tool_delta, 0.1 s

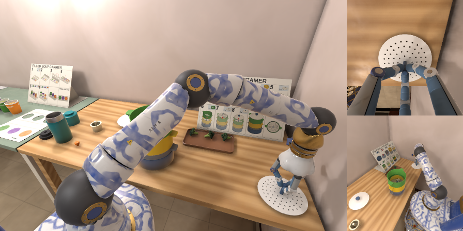R 351 491 359, -1 100 0, 65 1 -76, 6, tips 0 -11 146, 9 5 146, -10 6 145. Base. Camera 540, -2 51 86, 100 3 0

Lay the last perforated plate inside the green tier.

R499495474500500500494t500514492i482490488m518490488 B500500500
